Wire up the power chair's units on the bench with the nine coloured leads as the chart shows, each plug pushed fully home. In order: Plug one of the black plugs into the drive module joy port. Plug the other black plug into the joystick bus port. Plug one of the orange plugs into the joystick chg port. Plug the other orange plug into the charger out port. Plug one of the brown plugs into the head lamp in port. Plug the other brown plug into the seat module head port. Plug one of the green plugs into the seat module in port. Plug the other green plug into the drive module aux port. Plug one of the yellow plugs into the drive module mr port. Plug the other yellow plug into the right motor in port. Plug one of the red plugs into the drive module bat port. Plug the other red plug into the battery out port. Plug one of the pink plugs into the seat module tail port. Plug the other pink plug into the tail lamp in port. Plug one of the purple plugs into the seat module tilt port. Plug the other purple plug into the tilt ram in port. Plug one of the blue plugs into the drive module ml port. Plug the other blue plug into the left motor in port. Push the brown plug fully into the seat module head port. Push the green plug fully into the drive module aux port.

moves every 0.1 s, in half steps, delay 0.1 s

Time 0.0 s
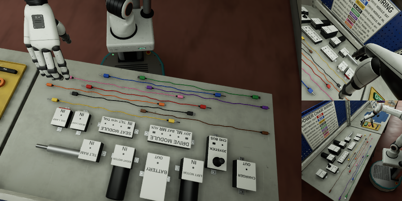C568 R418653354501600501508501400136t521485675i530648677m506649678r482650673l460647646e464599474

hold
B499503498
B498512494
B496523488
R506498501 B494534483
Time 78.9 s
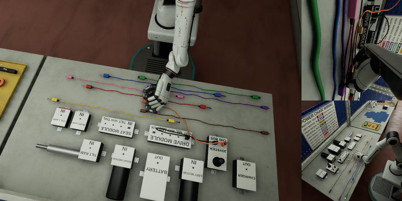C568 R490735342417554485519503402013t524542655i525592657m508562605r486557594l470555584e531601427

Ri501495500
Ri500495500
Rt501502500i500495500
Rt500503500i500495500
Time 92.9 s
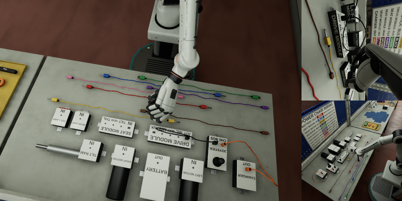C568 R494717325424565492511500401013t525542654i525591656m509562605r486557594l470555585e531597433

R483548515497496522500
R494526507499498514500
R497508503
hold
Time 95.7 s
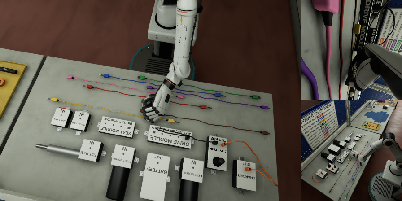C568 R488735329417554490513502401005t525547655i525585657m509562605r486557594l470555585e531605420

Rt499503500i500495500
Rt500502499i500497499
R497500503t501510496i502490495m500500496r500500496l501501497
Rt502516492i503484491l501501496
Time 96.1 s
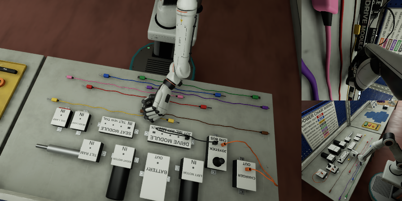C568 R488735329417554490513502401002t524548655i526582657m509562605r486557594l470555585e531605420

Rt502517492i503483491m500500495r500500496
Rm500500495r500500496l501501496
Rt503517492r500500496
Rm500500496r500501496l501501497
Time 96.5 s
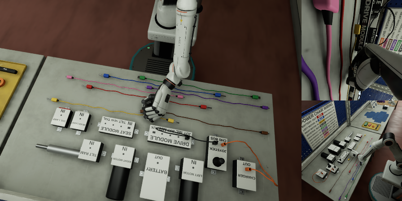C568 R488735329417554490513502401000t524549655i526580656m509562598r486557588l470557579e531605420

Rm500500496r500501496l500501497
R497496503
R491480504496502501500t503518492m500500496r500501496l500501497
R480462506494504501500m500501496r500501496l500501497
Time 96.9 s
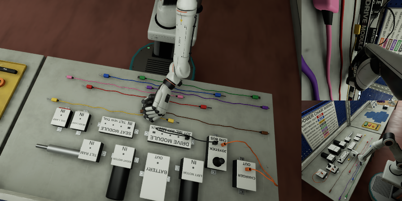C568 R487735329417554491513502401000t524549655i526580656m509562594r486558584l470558576e531605421

R458452507492508498500
R434456513494512499500m500502498r499502498l500501498
R419468514499518494500
R413476514505522485500
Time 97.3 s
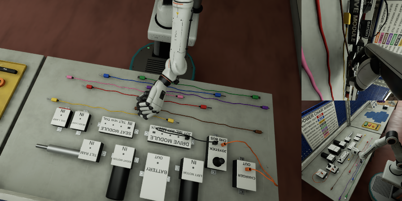C568 R477726331417555494505497400001t524550655i526580656m509564590r486559580l469559572e526601427

R413482514508522479500
R411484516509522475500
R411488516508518473500
R411490516504516472500
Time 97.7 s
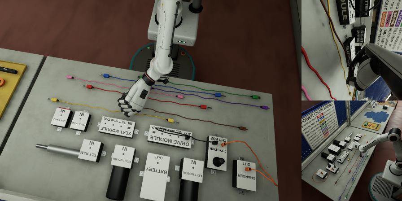C568 R458723335427568512488505401001t524550655i526580656m509564589r485560580l469560572e518599431

R410492518500514473500
R410492518498514473500
R408492517493514474500
R413494516490512478500
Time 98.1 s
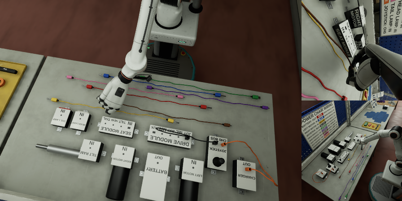C568 R439723339445581519479508403001t524550655i526580656m509564589r485560580l469560572e508599433

R414496519489512483500
R412494518487514485500
R412494518486516487500
R412494518488516489500
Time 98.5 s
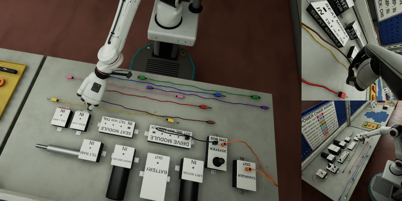C568 R420723342459590517470504405001t524550655i526580656m509564589r485560580l469560572e499602434

R412496518490518492500
R412496518490518492500
R412496520490518488500
R412494520491518486500
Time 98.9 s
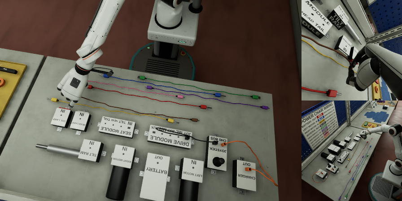C568 R401724346469594515457500410001t524550655i526580656m509564589r485560580l469560572e489607433

R412494520489518483500
R414494519488516481500
R420490512484514480500
R439482499481510482500
